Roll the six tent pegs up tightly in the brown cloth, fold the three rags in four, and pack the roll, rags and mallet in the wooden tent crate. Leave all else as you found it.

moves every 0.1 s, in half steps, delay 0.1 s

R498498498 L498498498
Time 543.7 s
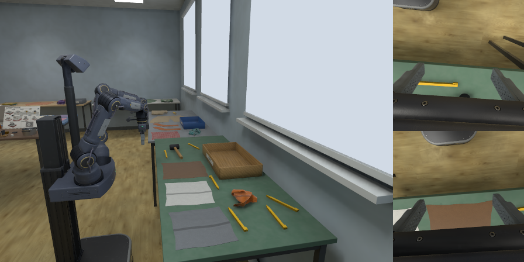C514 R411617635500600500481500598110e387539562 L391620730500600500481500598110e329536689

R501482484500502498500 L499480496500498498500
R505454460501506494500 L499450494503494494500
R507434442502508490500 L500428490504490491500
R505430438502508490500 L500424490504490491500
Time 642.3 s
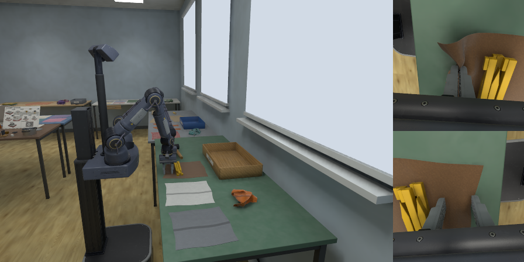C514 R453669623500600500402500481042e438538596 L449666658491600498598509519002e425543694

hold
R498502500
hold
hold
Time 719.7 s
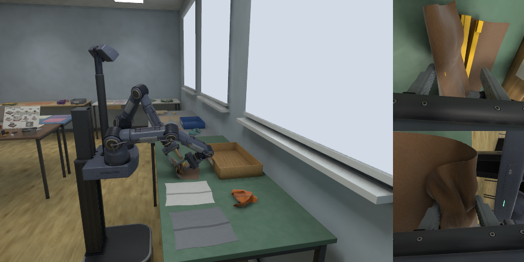C514 R470661628414551499449414491051e462590596 L467657653548587494587453516072e405535654

L499496494491502517526
L503494492488502520500
L502492490488504520513
L501496492488504520500
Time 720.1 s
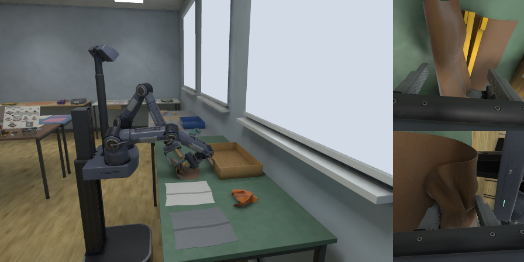C514 R470661628414551499449415491051e462590596 L467657651539592488592464518098e411533670

L499500492488502522503
L501506492488500522500
L499506492486500522504
L499508492486502522500
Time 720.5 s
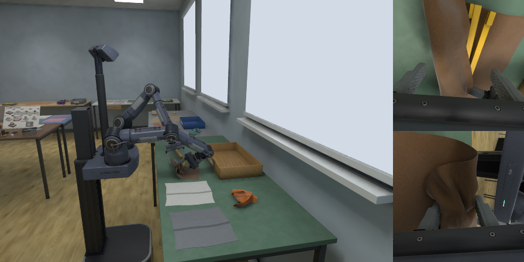C514 R470661628414551499449415491051e462590596 L468657649524595480596480519106e419537691

L499506492488502520500
L499504496494502513500
L496500497497500504500
hold
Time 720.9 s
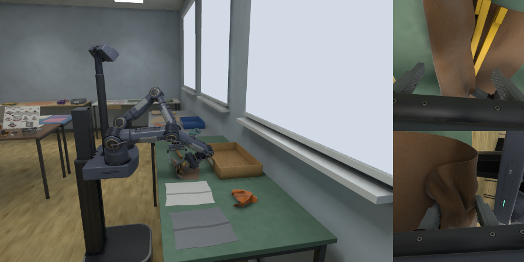C514 R470662629414551499449414491051e462590596 L468658648510596472598495518110e425544702

hold
hold
hold
L498504500
L498508500
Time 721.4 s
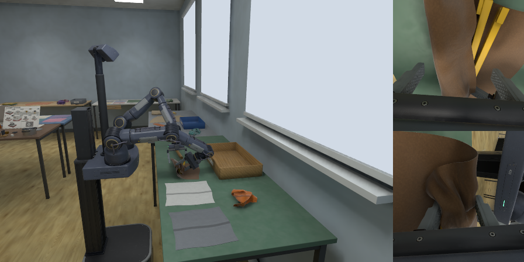C514 R470661628414551499449414491051e462590596 L468658648511595472598495519110e425544702

L500510502
L500510502
L498510500
L498510500
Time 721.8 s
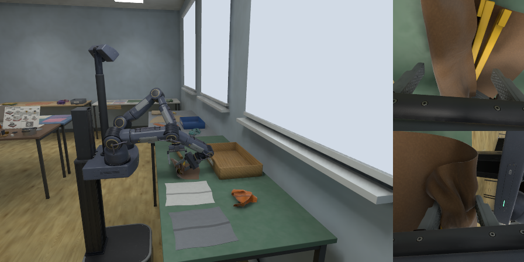C514 R470661628414551499449414491051e462590596 L468661648511595472598495519110e426545701

L498510500
L498510502
L498510500
L498510500
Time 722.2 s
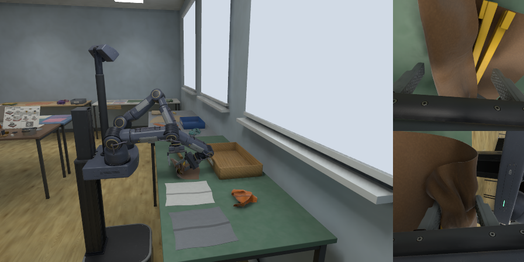C514 R470661628414551499449414491051e462590596 L468663648511595472598495519110e427546701

L500510500
L500510502
L498510502
L498510500
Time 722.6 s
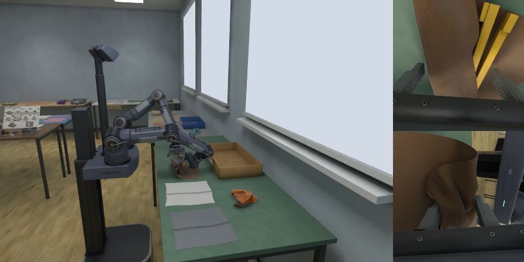C514 R470661628414551499449414491051e462590596 L468666648511595472598495519110e428548700

L498510500
L498510500
L498510500
L498508500
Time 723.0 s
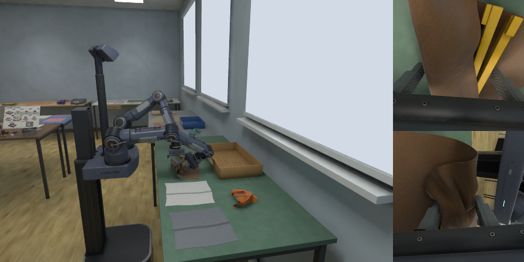C514 R470661628414551499449415491051e462590596 L468668648511595472598495519110e429550700

L498504500
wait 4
L498498502
hold
hold
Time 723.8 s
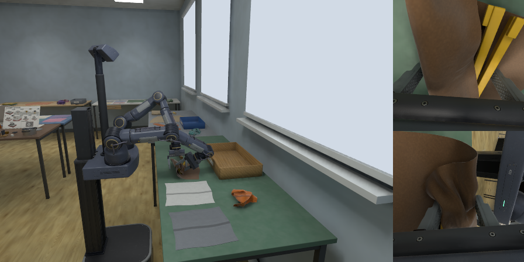C514 R470661628414551499449414491051e462590596 L468669648511595472598495519110e430550699

hold
hold
hold
hold
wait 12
